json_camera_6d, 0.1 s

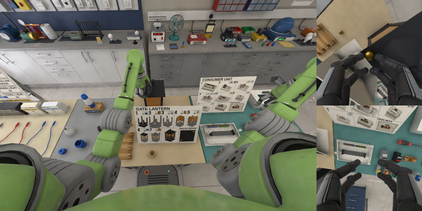R 589 1 583, 0 55 83, 97 -19 13, 39, tips 18 -27 147, 18 28 146, -18 28 146, -18 -28 146. L -86 -77 713, 10 60 80, 55 -70 46, 24, tips 18 20 147, 18 -20 146, -18 -9 143, -18 9 143. Base. Head -2 56. Camera 798, 0 -55 -83
{"right": {"position": [0.589, 0.001, 0.583], "rotation": [-0.228, -0.813, 0.536, 0.974, -0.188, 0.129], "gripper": 0.039, "thumb": [0.018, -0.027, 0.147], "index": [0.018, 0.028, 0.146], "middle": [-0.018, 0.028, 0.146], "ring": [-0.018, -0.028, 0.146]}, "left": {"position": [-0.086, -0.077, 0.713], "rotation": [-0.833, -0.389, 0.394, 0.545, -0.701, 0.460], "gripper": 0.024, "thumb": [0.018, 0.020, 0.147], "index": [0.018, -0.020, 0.146], "middle": [-0.018, -0.009, 0.143], "ring": [-0.018, 0.009, 0.143]}, "base": [0.000, 0.000, 0.000], "head": [-0.042, 0.980]}

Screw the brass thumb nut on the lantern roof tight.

{"right": {"position": [0.589, 0.001, 0.582], "rotation": [-0.228, -0.813, 0.536, 0.974, -0.188, 0.129], "gripper": 0.039, "thumb": [0.018, -0.027, 0.147], "index": [0.018, 0.028, 0.146], "middle": [-0.018, 0.027, 0.146], "ring": [-0.018, -0.027, 0.146]}, "left": {"position": [-0.084, -0.087, 0.711], "rotation": [-0.991, 0.004, 0.132, 0.071, -0.831, 0.552], "gripper": 0.034, "thumb": [0.018, 0.025, 0.147], "index": [0.018, -0.026, 0.147], "middle": [-0.018, -0.023, 0.146], "ring": [-0.018, 0.022, 0.146]}, "base": [0.000, 0.000, 0.000], "head": [-0.042, 0.979]}
